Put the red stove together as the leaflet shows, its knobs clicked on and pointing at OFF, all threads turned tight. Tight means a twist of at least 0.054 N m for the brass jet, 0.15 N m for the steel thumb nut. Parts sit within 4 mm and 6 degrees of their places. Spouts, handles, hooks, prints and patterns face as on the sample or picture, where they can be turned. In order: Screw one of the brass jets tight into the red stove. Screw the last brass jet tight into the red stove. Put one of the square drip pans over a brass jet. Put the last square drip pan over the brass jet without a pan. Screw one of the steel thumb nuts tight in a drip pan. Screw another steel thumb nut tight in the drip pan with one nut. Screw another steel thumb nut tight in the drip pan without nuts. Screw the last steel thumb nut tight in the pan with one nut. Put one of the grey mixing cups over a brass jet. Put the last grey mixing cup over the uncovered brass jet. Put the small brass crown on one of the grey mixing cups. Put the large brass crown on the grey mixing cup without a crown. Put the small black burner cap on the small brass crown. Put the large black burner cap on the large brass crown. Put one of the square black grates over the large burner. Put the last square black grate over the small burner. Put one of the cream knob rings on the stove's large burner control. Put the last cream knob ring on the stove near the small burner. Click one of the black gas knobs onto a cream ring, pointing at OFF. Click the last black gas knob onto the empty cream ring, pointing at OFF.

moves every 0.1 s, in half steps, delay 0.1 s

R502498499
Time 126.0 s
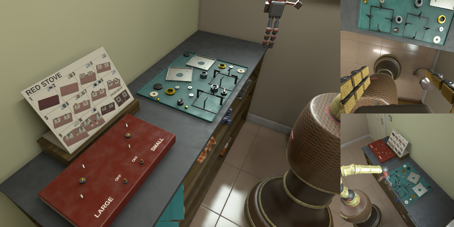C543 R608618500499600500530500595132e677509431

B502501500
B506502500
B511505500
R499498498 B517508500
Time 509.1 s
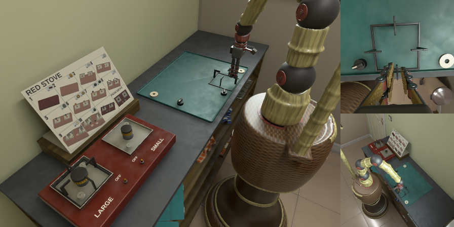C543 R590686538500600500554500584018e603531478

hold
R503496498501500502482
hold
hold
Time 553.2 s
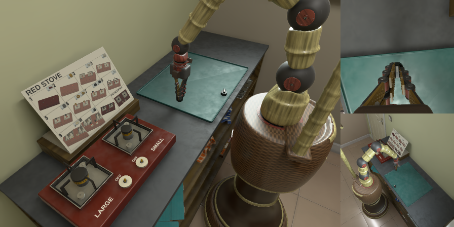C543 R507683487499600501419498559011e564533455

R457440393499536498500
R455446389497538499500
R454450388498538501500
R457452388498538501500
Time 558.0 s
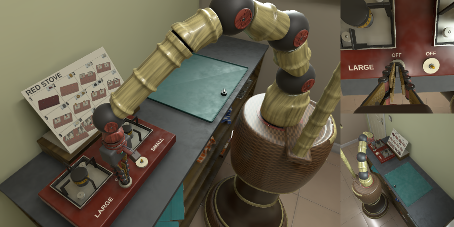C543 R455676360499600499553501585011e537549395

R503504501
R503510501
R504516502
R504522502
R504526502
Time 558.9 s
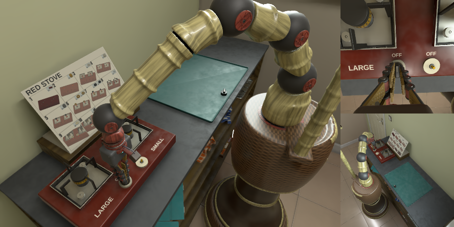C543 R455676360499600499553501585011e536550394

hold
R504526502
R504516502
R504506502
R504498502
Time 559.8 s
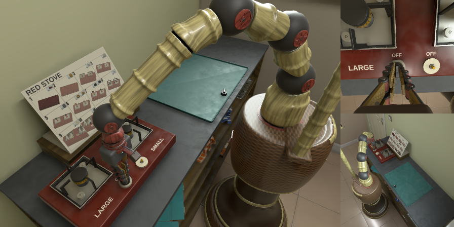C543 R455676360499600499553501585011e537549395

R504492502500500500512
hold
hold
hold
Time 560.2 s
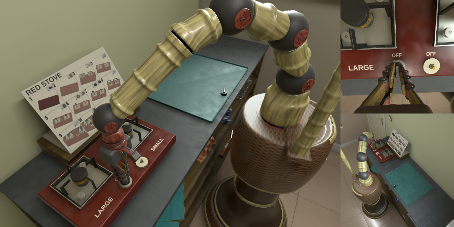C543 R455676360499600499553501585011e537549395

hold
hold
hold
hold
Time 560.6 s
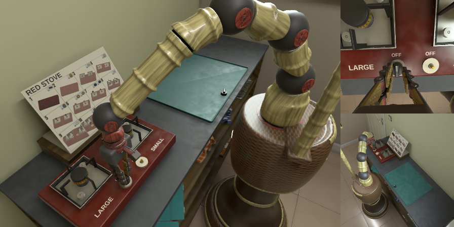C543 R455676360499600499553501585023e537549395

R503496501
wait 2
R503482501
R505464504500498500503
R512444516500492500500
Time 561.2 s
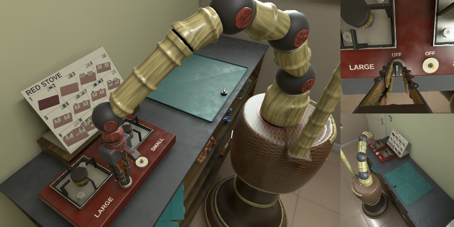C543 R455674360499600499553501585023e538548395

R526436536500484500500
R545438568500474500500
R564448597500466500500
R575460611502464499500
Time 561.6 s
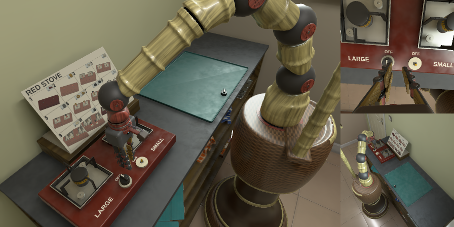C543 R461662370499600499540501592026e545539400

R577470615502464499500
R577482615502462499500
R579488614502462499500
R581496613502462496500
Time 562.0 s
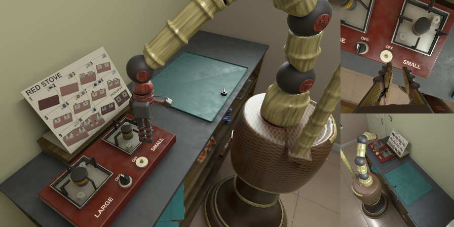C543 R477657394498600499514501599026e560527413

R581502613503464498500
R583510613502464499500
R583514613502462499500
R585518612502462499500
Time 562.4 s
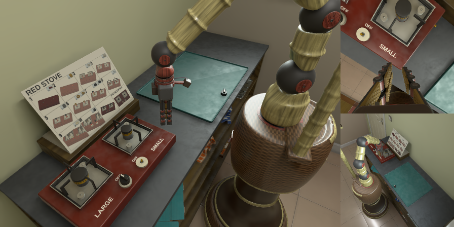C543 R493658417498600499487501599026e573521423

R584520611503462498500
R586518609503464498500
R586518609503464498500
R588518608502462499500
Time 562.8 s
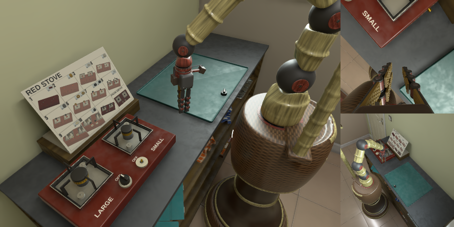C543 R511662440499600499461500592026e583519430

R588520608502462499500
R588520608503464498500
R588518606503464498500
R590518605503462498500
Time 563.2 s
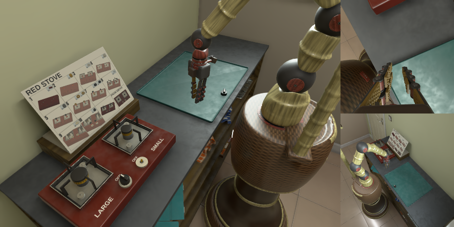C543 R528667463499600499438500578026e591518435

R592520604503462498500
R592520604503462498500
R590518605502464499500
R592520604502464499500
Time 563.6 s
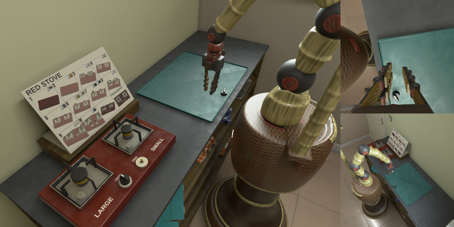C543 R547671485499600499419499558026e595519441

R592522601503464498500
R587524592505466497500
R577528580503468498500
R558534563503474498500
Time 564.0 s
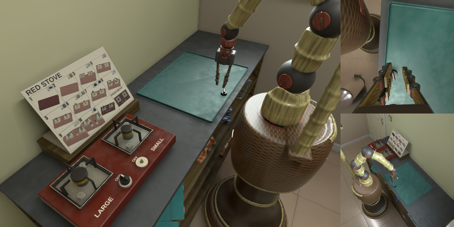C543 R565676505499600499407499536026e597521452

R540538544503480498500
R522532522503488498500
R510520508503492498500
R503508501
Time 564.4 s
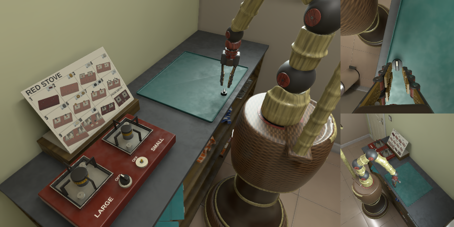C543 R573684513499600500403499524026e597525462

R502500499
hold
hold
hold
hold
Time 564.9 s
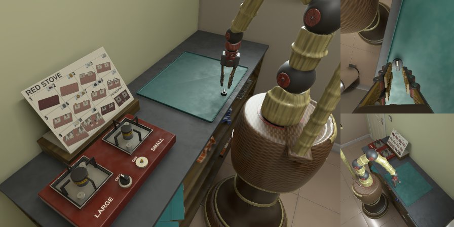C543 R573685513500600501403499523026e596526463

R500498496
hold
hold
hold
R501508497
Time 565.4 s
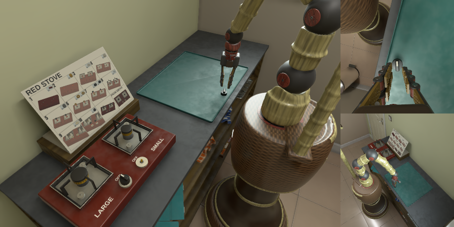C543 R573685513500600501403499523026e596526463

R501518497
R501528497
R501530497
R501528497
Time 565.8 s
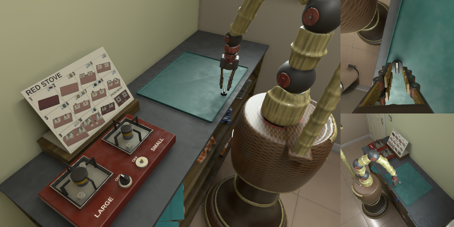C543 R572690513500600501403499523026e595528466

R501522497
R502514496
R501506497
R502500499
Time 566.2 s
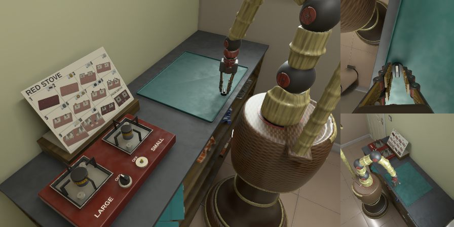C543 R572694513500600501403500523026e593531470

hold
R502498499500500500474
hold
hold
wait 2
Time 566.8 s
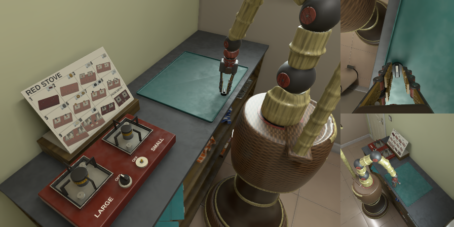C543 R572695513500600501403499523024e593532470

hold
hold
R501496497
hold
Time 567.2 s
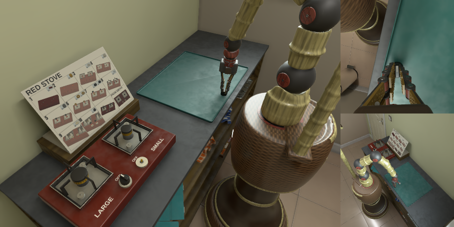C543 R572695513500600501403500523011e593532470

hold
hold
hold
R501482497
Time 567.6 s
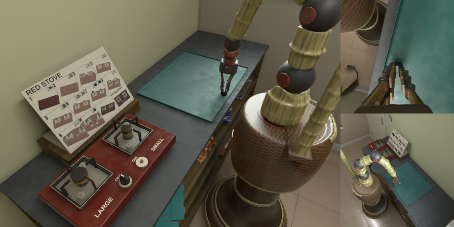C543 R572695513500600501403500523011e593532470

R500466496
R491448485500510500500
R479440464500520500500
R453444437500530500500
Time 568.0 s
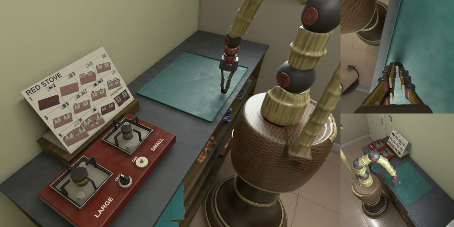C543 R572689512500600501403499526011e594528465

R434456412498536501500
R421470398498540501500
R417478396497542502500
R419482395497542502500
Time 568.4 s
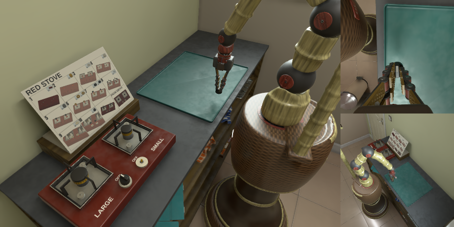C543 R559679496500600502413499549011e594522450

R420482396497542502500
R422482395497542502500
R419482395498542504500
R417482396498540504500
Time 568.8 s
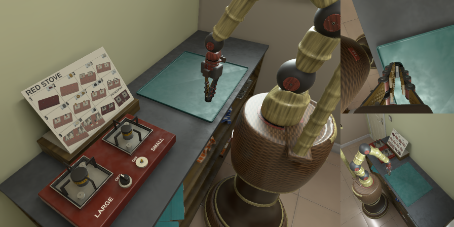C543 R541676474501600502431499573011e590520441

R420482396497540502500
R420482396497542502500
R418482397497542502500
R417480396497542502500
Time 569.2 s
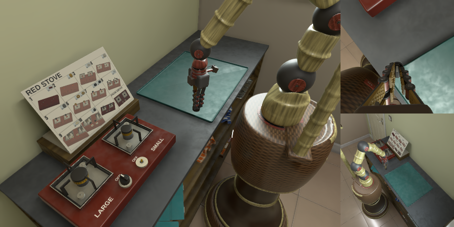C543 R524673452500600502456498590011e585520434

R418482397497542502500
R418482397497542502500
R418482397497542502500
R418482397497542502500
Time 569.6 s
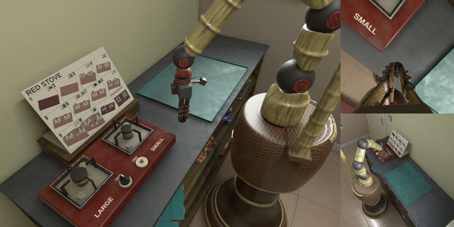C543 R507669430500600502485498599011e576522427

R418484397497542502500
R418484397497542502500
R418484397497540502500
R423488402498538504500
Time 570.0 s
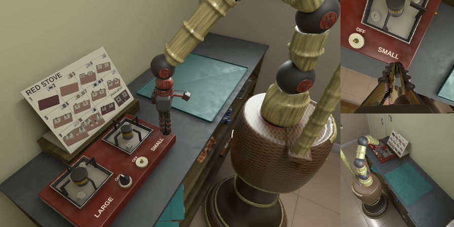C543 R489666408500600501515499599011e566525419

R428494410499538503500
R438504423498532501500
R448510436497526502500
R464520454497522502500
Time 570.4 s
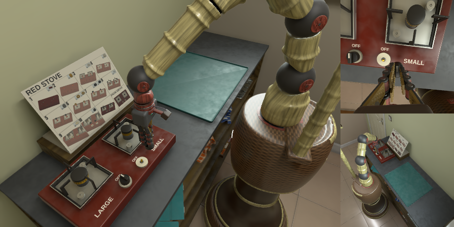C543 R474665388500600501540499591011e555531410

R475524470498518501500
R489522486498512501500
R497514495
R500504500499502503500
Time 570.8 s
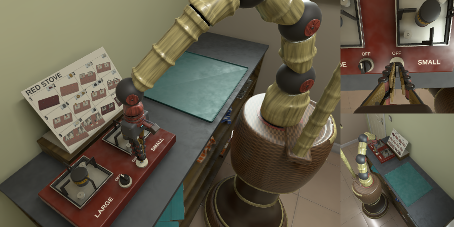C543 R468670381500600500552500585011e548537406

hold
hold
hold
hold
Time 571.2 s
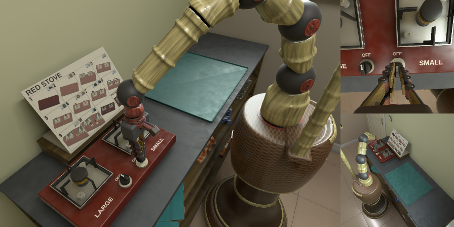C543 R468671380499600499553501585011e548537406

hold
R504496502
R505496504
hold
hold
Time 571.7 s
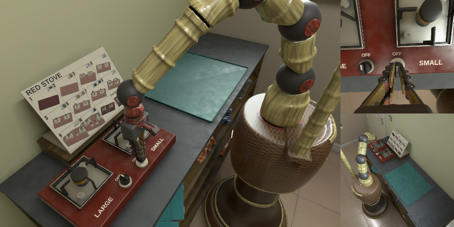C543 R468671381499600499553501585011e548537406

hold
R503500501
R505504501
R505506501
R503508501
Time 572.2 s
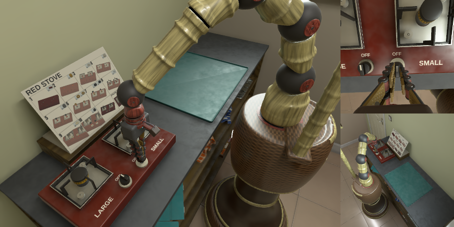C543 R468672381499600500553501585011e548537406

R503508501
R503510501
R504508502
R504506502
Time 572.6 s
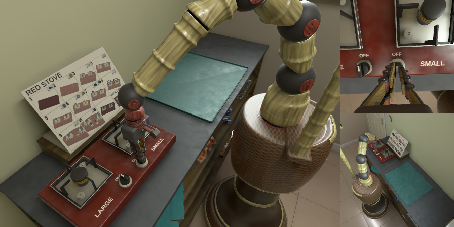C543 R468674381499600500553501585011e547538406

R502504503
R503504501
hold
hold
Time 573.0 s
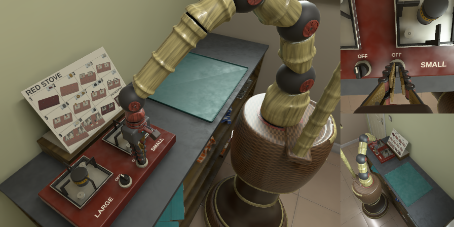C543 R468676381499600499553501585011e546539406

hold
R503504501
R503508501
R503514501
R504520502
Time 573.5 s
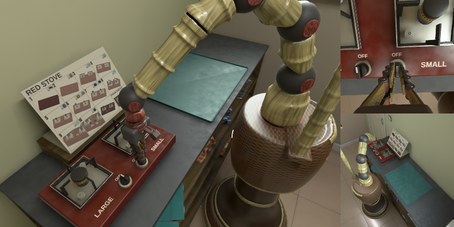C543 R468676381499600499553501585011e546539405

R504526502
R504530502
R504532502
R504536502
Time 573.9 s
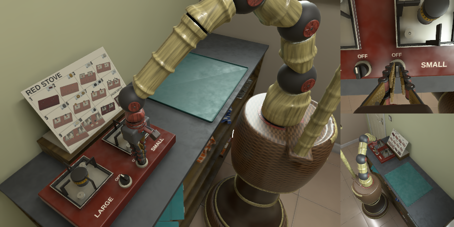C543 R468676381499600499553501585011e545540405

hold
hold
R504526502
R504516502
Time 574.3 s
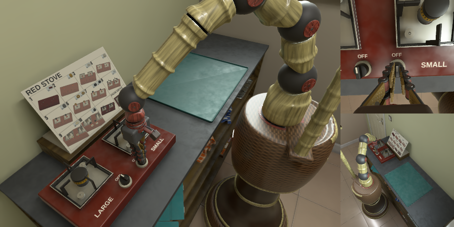C543 R468676381499600499553501585011e544540405

R504506502
R504498502
R504494502
R504492502
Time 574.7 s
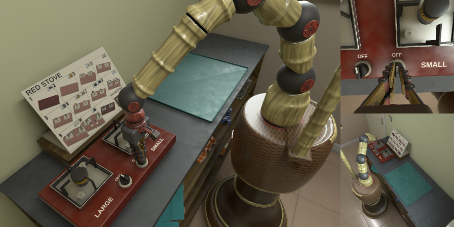C543 R468676381499600499553501585011e546540405

hold
hold
R503490501500500500512
hold
hold
